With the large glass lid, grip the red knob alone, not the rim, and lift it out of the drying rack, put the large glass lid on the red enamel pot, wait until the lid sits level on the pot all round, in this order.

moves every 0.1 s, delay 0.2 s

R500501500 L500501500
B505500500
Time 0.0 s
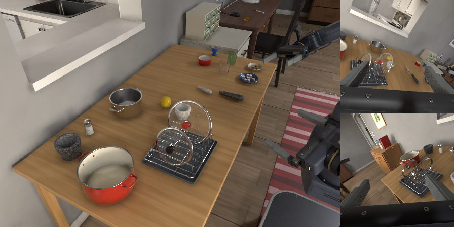C538 R601624490416517448455532583110e708569496 L567613376450512586576459550110e656570362

B518501500
R499502501 B534503500
B548504499
B553505499
B552505499
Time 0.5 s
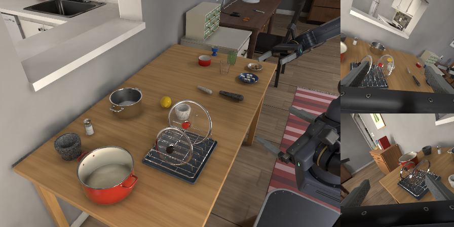C538 R594624494416517448455531584110e702569500 L560613381450511586576459550110e650570365

B543504500
B528502500
hold
hold
hold
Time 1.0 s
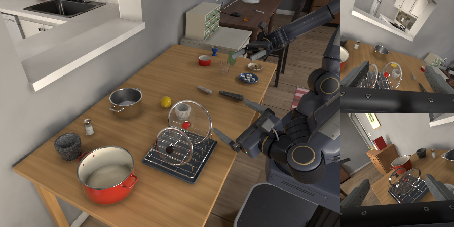C538 R570626506417518447455532583110e684569511 L537614392450513586576458551110e632571377

L502501495
hold
hold
hold
hold
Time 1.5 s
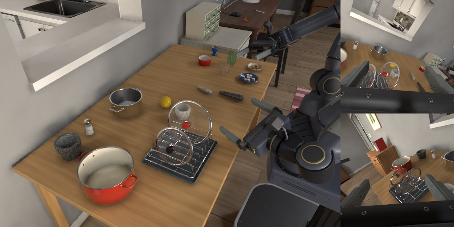C538 R575624504416517448455531584110e687570509 L541613391450511586576459550110e633571377

hold
L498506506498496500500
R502501500 L492512514496491500500
L484519524495485499500
L478527531495480497495
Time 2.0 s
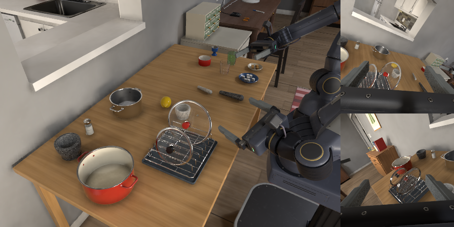C538 R575624505416517448455532584110e687570510 L539615393447513584574460553110e634572378

R502500500 L475532536498476492500
L474535538501474488479
L478535534504476483500
L483534532506479479500
L485533531508481475486
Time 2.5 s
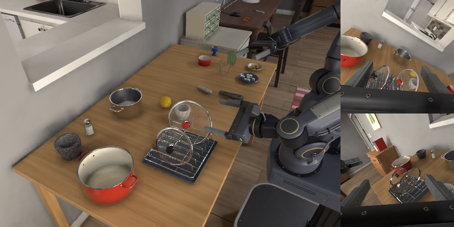C538 R574624505416517448455532584110e687570510 L526629411422524558544455578089e642573382

L485534534510482470500
L488532532511485470488
L493522524508491478500
L497514515506495485500
L499509511504497488500
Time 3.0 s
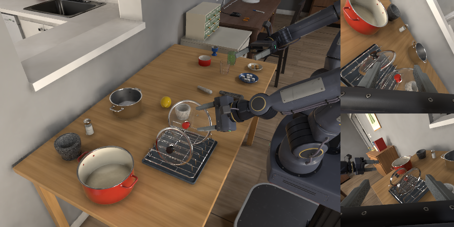C538 R574624505416517448455532584110e687570510 L518646427426554540493435575064e626570377

L499510511504498488500
L500511514504498488500
L501512514504498488495
L502509511503499490500
L503506509503500493500
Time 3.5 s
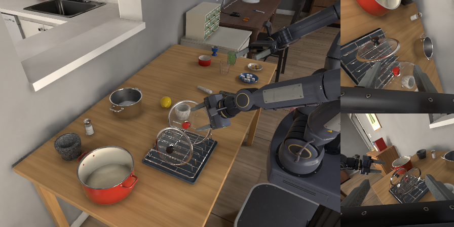C538 R574624504416517448455532584110e687570509 L516652433438567541474433570064e611572367

L504504508503500494500
L505504508502500494500
L505504508502500494500
L506504507503500494500
L506503506503500494500
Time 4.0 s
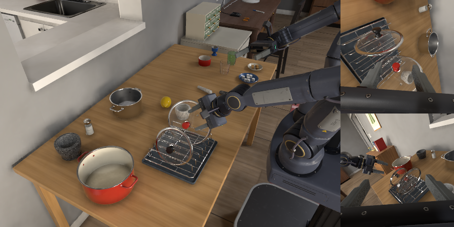C538 R574624505416517448455532584110e687570509 L515655436447573544465434567059e603572367

L506501506502500495500e480499507
L506500506502500494500e479502502
L508501505502500494500e479504500
L507502503502500494500e480503501
L507502502502500494500e480503502
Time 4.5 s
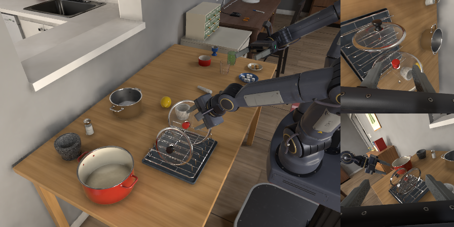C538 R574624505416517448455532584110e687570509 L514657439455576547458435564059e597573366

L506501503503500493500e479504501
L506504505504501491500e473508497
L506507508505502489500
L505509510506503487500
L503510511507503486500
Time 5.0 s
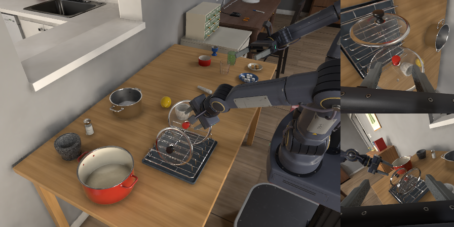C538 R575624505416517448455532584110e687570509 L514661443466578552450438561059e589575365

L503512511507503486500e450539478
L504511511506504488500e452543479
L504508509505504491500
L503504504503502496500
hold
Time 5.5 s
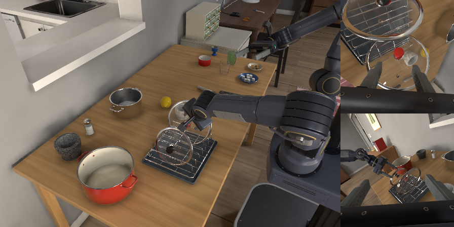C538 R574624505416517448455532584110e687570509 L514667449488578561440445558059e572588357

hold
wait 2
L502498499
L503497498
hold
L503498498
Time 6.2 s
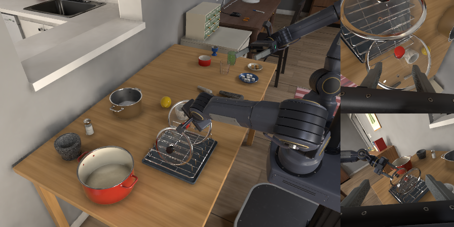C538 R574624505416517448455532584110e687570509 L515667450490577563440445558059e569592355

hold
hold
L496511507e471521501
L491522515e457534502
L489531521e450541505
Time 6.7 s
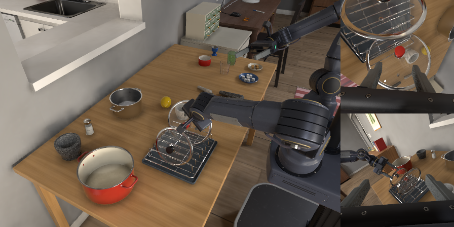C538 R575624505416517448455532584110e687570509 L515667450490577562440445558059e570591355

L491530522e455540509
R503500501 L495524518e463535509
L498516513e472529508
L499509508
L500507505500499500460
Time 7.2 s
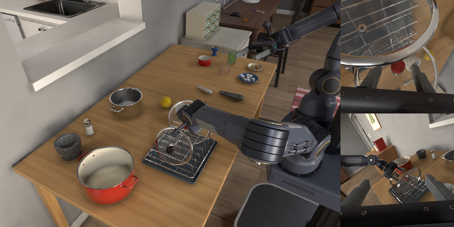C538 R574624505416517448455532584110e687570509 L510681460490577563440445558059e553606356

L501504504500499500460
L501502502501500501460
hold
L502500500500500500460
L502500500500500500466
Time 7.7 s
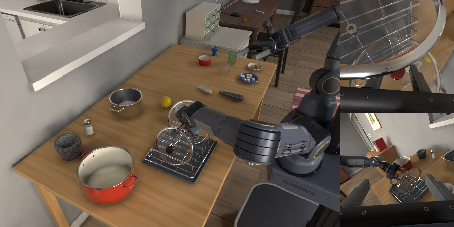C538 R575624505416517448455532584110e687570509 L509684462490577563440445558042e550608358

L502500500
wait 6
L503501501
hold
hold
L503493503
L504484504
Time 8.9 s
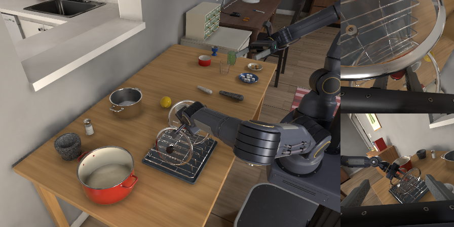C538 R574624505416517448455532584110e687570509 L509684462490577563440445557030e550608358

L505473506
L504468505
L504459505e499499502
L504451505e498501501
L503447503
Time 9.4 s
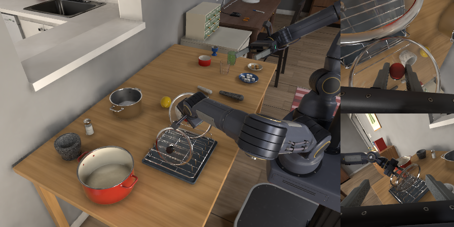C538 R575624505416517448455532584110e687570509 L510673464490577563440445558030e552604359

L502447501
L501447500
L502448500e492504506
L502454500e489507506
L501461500
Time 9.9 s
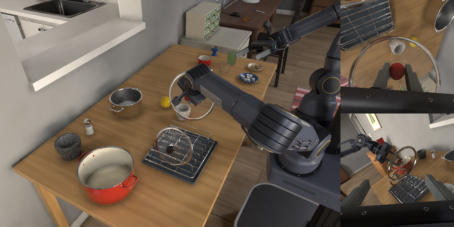C538 R575624505416517448455532583110e687570509 L511647465490577563440445558030e558598358

L502477500
hold
L502498499
hold
L501499498
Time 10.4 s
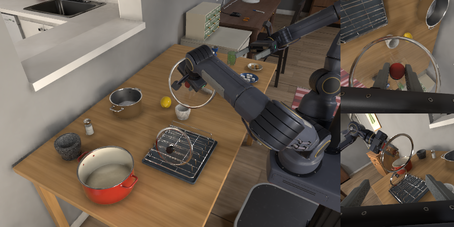C538 R575624505416517448455532584110e687570509 L511634465490577563440445558030e559597359

L494499494500500504500
L484499488499501508500
L470499478497503514500
L457500470494504520500
L448502464491504523500
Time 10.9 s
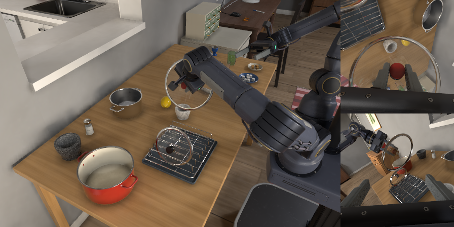C538 R575624505416517448455532584110e687570509 L506634462485577562445441559030e559597358

L445503462489504523500
L445506461487505522500
L446509461484505521500e480514509
L446513461481505520500e477514512
L447516461480504519500e474517514
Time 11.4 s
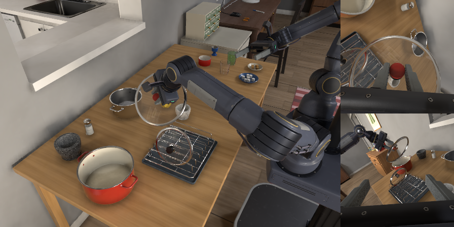C538 R574624505416517448455532584110e687570509 L477637444460577550475439575030e557601356

L448522462478504516500e471521516
L451527462477505514500e469523519
L453530464475505511500
L456533465475504509500
L462535471477504507500
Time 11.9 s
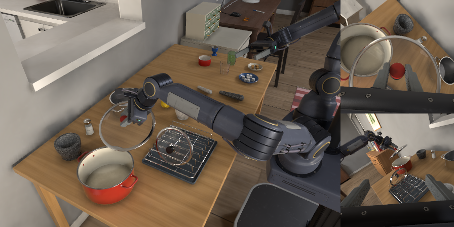C538 R574624505416517448455532584110e688570509 L449649425440577524497468595030e550606360

L469535475481503504500
L480527483489502502500e474535517
L490516491e480531512
L497508496
L501501500500500501500
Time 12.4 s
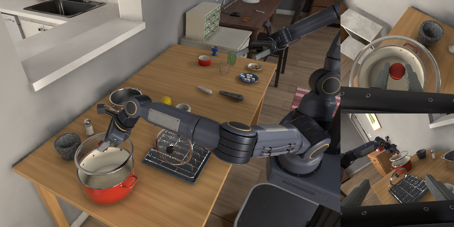C538 R574624505416517448455532584110e688570509 L431665412435576504504498600030e540616366

hold
hold
L503498500
hold
L503503499500500500500
L504512499499500499500
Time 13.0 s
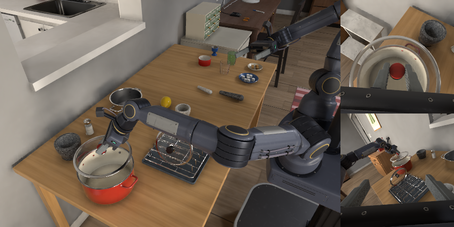C538 R574624505416517448455532584110e688570509 L430667412435576504504499600030e539619366

L504521499499500498500
L503523500499500498500
L503520499
L503513500500500500500
L503507500
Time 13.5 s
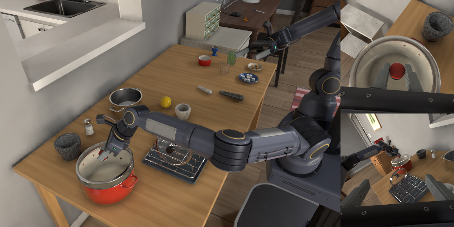C538 R574624505416517448455532584110e688570509 L431676411437578502504500600030e537623366

L501504500500500501500
L501502499500500503500
L503503500500500504500
L504503500500500504500
hold
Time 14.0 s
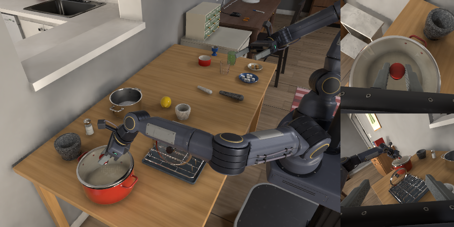C538 R574624505416517448455532584110e688570509 L430680411436577503504500600030e537625366

hold
hold
L502500500500500500515
hold
L503500500
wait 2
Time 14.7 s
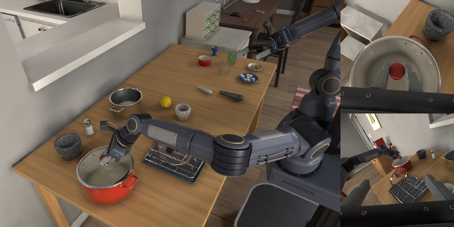C538 R575624505416517448455532584110e688570509 L430680411434575503504500600030e537626365

hold
L503498500500500500540
L508490500500500500540
L515479500500499500540e500493505
L523466499500499501537e505483501
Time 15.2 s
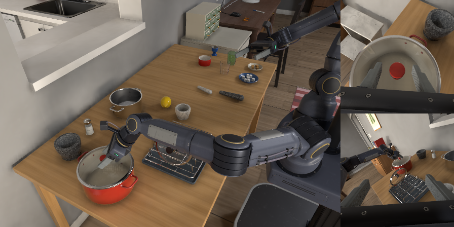C538 R574624505416517448455532584110e688570509 L431680411434575503504500600066e537625365

L528457499e510479498
L530453499e512479498
L530455500e511481500
L526461500e507486502
L519471499e502494503
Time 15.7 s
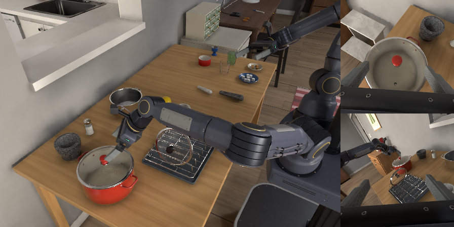C538 R575624505416517448455532583110e687570509 L443661411433575502504501600110e546612360

L511484499e495502505
hold
hold
hold
hold
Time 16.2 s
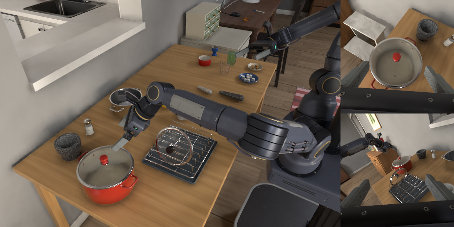C538 R574624505416517448455532584110e687570509 L449651411434575502504500600110e552604359

hold
hold
hold
hold
hold
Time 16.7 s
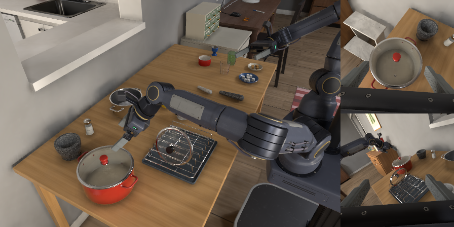C538 R575624505416517448455532584110e687570509 L449651411434575502504500600110e552604359

hold
hold
hold
hold
hold
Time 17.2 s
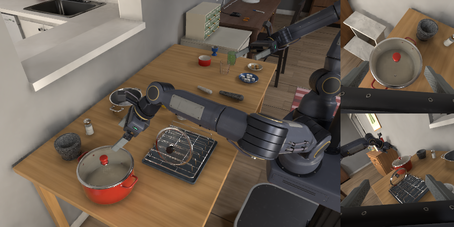C538 R575624505416517448455532584110e687570509 L449651411434575502504500600110e552604359

hold
hold
hold
hold
hold
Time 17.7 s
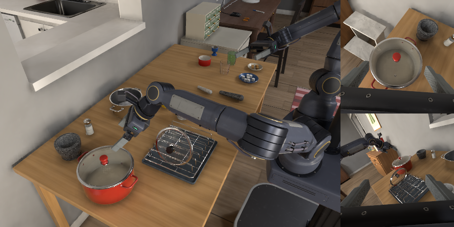C538 R575624505416517448455532584110e687570509 L449651411434575502504500600110e552604359

done
